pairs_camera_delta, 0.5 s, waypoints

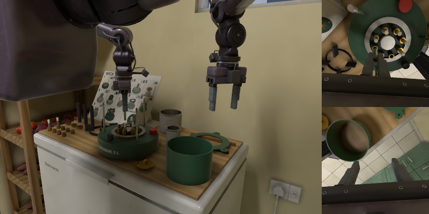R 195 -4 679, -2 97 25, 94 -7 34, 69. L -150 4 911, -1 97 26, 18 25 -95, 8. Base. Camera 407, 2 -97 -25

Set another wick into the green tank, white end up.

R: position x=-1 y=-1 z=+0 rotation rx=+0.0 ry=+0.0 rz=-0.1 | L: position x=-1 y=+6 z=+2 rotation rx=+0.0 ry=+0.0 rz=+0.1 grip=-2 | base forward=+0 left=+0 turn_left=+0.0
